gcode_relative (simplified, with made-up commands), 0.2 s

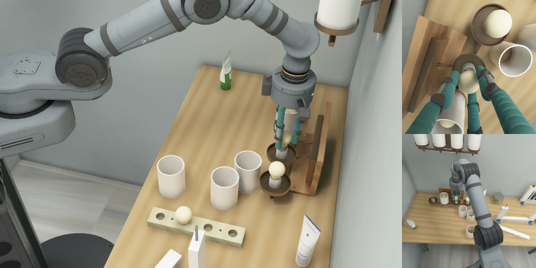R 645 -195 133, -1 0 -100, -86 -51 0, 37. Camera 120 -940 1010, 26 67 -70, 93 -37 0

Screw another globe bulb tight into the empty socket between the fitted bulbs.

G91 G1 X0.0 Y0.1 Z-5.6 A0.0 B0.0 C0.0 S34.6
